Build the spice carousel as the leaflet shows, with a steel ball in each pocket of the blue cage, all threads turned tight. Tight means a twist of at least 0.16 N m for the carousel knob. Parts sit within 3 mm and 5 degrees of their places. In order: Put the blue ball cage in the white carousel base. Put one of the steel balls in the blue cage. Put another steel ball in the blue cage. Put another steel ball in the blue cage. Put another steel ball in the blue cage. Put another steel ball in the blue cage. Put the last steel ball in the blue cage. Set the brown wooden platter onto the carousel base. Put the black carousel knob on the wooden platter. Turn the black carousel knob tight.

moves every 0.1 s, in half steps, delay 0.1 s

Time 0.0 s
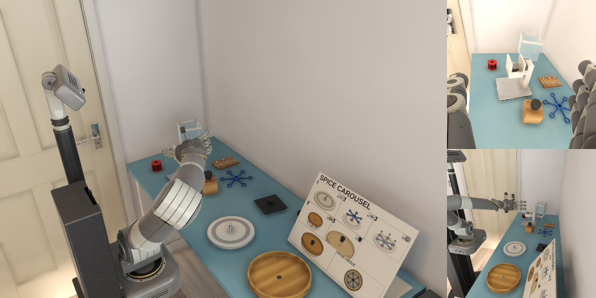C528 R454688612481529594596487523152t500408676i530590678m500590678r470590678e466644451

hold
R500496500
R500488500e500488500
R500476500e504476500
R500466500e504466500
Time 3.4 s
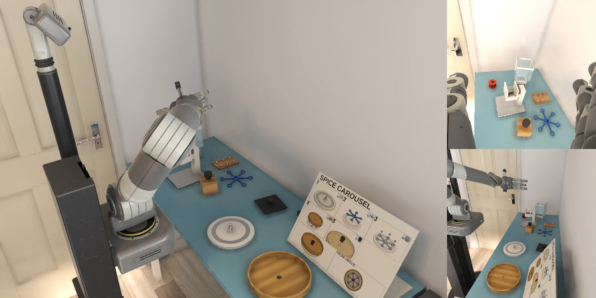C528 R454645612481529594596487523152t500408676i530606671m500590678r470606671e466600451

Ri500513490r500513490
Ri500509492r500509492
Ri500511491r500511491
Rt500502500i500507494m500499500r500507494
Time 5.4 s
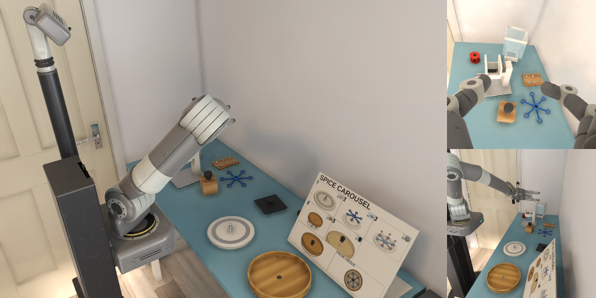C528 R470675630485547587594479528069t500443676i530625657m500536664r470625657e484601479

R524554528492498495500t500511493m500498498
R526554528490498495500t500512488
R524554528490498495500t500512484
R522554528492498495500t500510490m500498499
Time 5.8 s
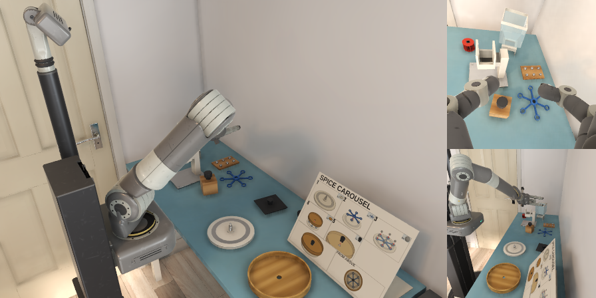C528 R475687637485553583592477532052t500458668i530625657m500533660r470625657e488602491

R524554528492498495500t500507500i500498502m500492497r500498502
R526554528490498495500t500496504i500500499m500501500r500500499
R524554528490496495500t500499499m500502501
R522554528490496497500t500500494i500501499r500501499
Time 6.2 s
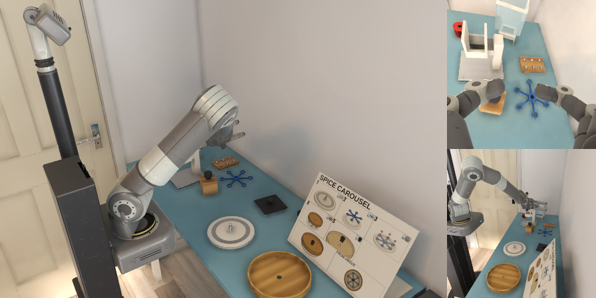C528 R480700643484559579590477536043t500463664i530623659m500529659r470623659e490603504

R524554526490498497500t500503498i500501499m500494498r500501499
R524554526492498497500t500497501i500503498m500501500r500503498
R524556528492496497500t500500499i500505496r500505496
R524556528490496497500t500501497i500504496r500504496
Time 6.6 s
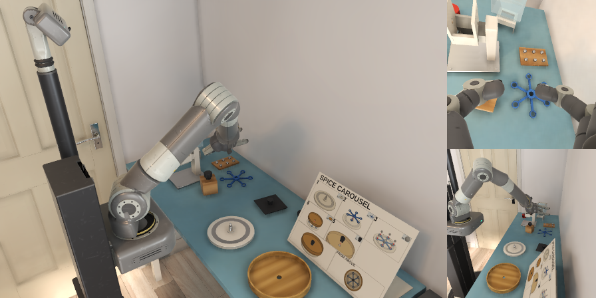C528 R486712649483565574589477540043t500464661i530622660m500529659r470622660e490606518

R524556528490496497500t500502497
R522556526492498499500i500501499r500501499e493522565
R524556526492498499500i500504496r500504496e493526563
R524554528490496499500e492530561
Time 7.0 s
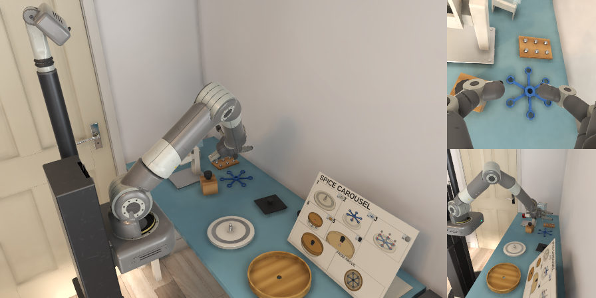C528 R491725655481570569587480544044t500465658i530622660m500532660r470622660e490611533

R522556526490496499500i500504497r500504497e494534559
R522556526492498499500
R524556526492498501500i500502498r500502498
R524556526490498501500
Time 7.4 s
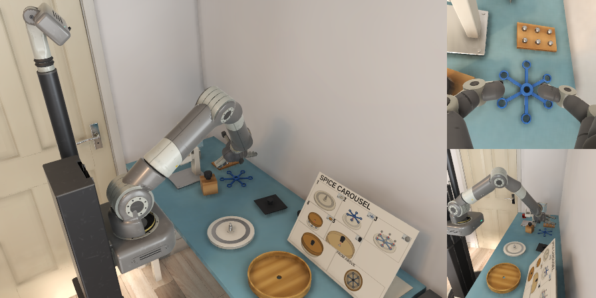C528 R496738661479575563586483548044t500465658i530625657m500532660r470625657e489619545

R522556526490500501500
R518554525490500503500
R517546519492502503500
R513538515494502502500
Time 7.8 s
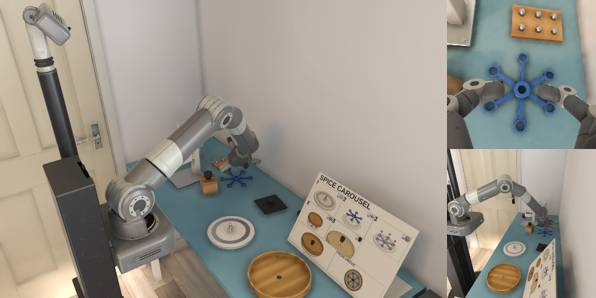C528 R501750667477579557586489551044t500465658i530625657m500532660r470625657e487630557

R509526509
R504516506
R504508500
hold
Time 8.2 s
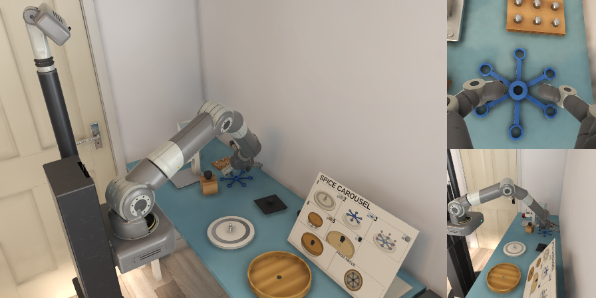C528 R502755669476580556586490550044t500465658i530625657m500532660r470625657e487636562

hold
hold
R500514500
R500530498
R500534498
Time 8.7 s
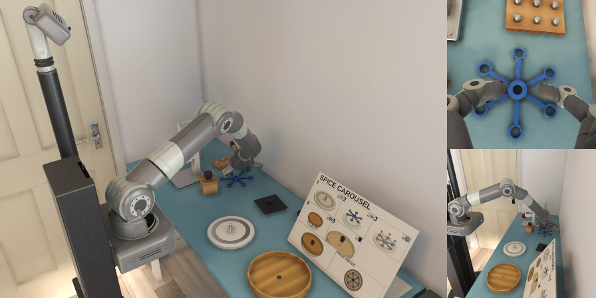C528 R502756668477580556586490550044t500465658i530625657m500532660r470625657e487637562

R500528498
R498520498
R498514500
R500506500
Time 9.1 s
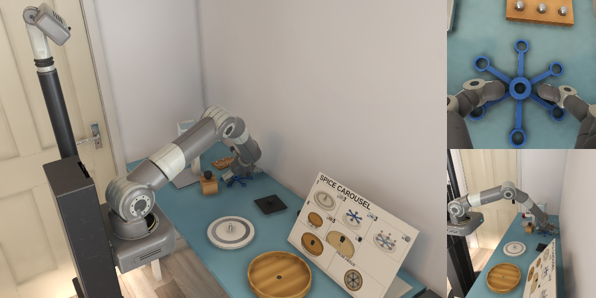C528 R502763668477580556586490550044t500465658i530625657m500532660r470625657e489642562

R500502500
hold
hold
Rt500506500m500495500
R500502500
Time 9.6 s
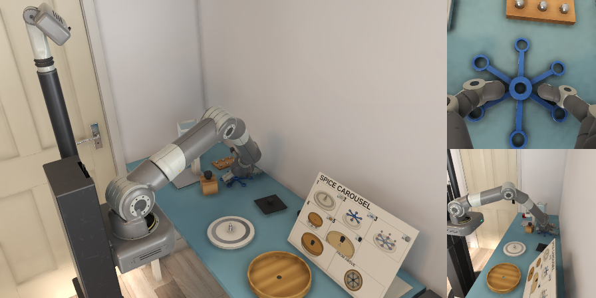C528 R502764668477580556586490550044t500465658i530625657m500532660r470625657e489642562

Rt500506500m500495500
Rt500504500m500495500
Rt500503500m500495500
Rt500503500m500495500
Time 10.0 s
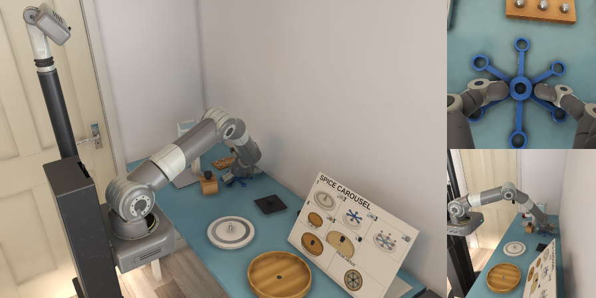C528 R502764668477580556586490550033t500471658i530625657m500527660r470625657e489643562

Rt500503500m500495500
Rt500503500m500495500
Rt500499500m500499500
Rt500502498i500497502m500495497r500497502
Rt500505497i500493506m500490495r500493506
Rt500508496i500493506m500487493r500493506
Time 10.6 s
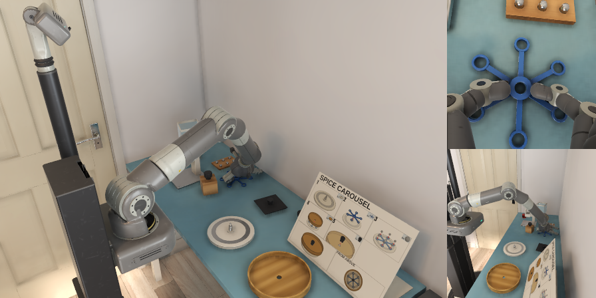C528 R502764668477580556586490550026t500473658i530624657m500522660r470624657e489643562

Ri500492506r500492506
Rt500509496i500492506m500485493r500492506
R500498498i500492506r500492506
R500488498i500492505r500492506
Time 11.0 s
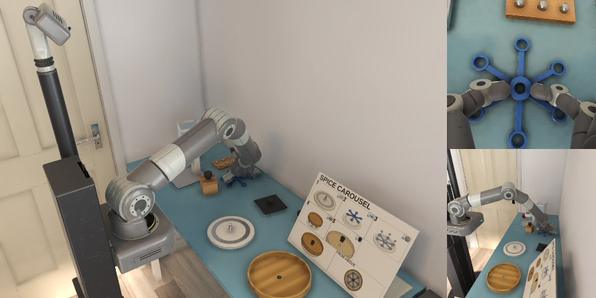C528 R502764668477580556586490550026t500473658i530615664m500522660r470617663e489642562

R502474494498504500500i500492505r500492505
R508456475498514500500i500492505r500492505
R517442457500522500500i500492505m500487494r500492505
R524444440500528502500t500508497i500492505m500488495r500492505
